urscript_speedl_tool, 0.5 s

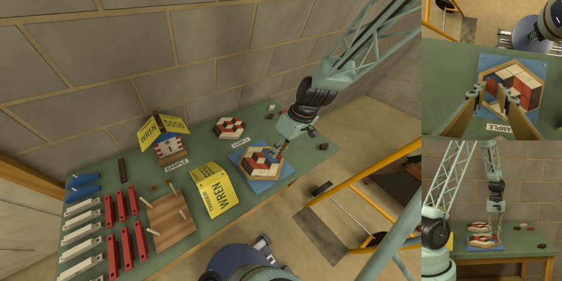R 336 585 411, 0 100 1, -88 0 -48, 33. Base. Camera 671, 0 77 64, 100 0 0

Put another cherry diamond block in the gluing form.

speedl(in_tool([-0.002, 0.002, 0.047, 0.00, 0.00, 0.00]), a=5)
rq_move(218)
set_base([0.000, 0.000, 0.000])
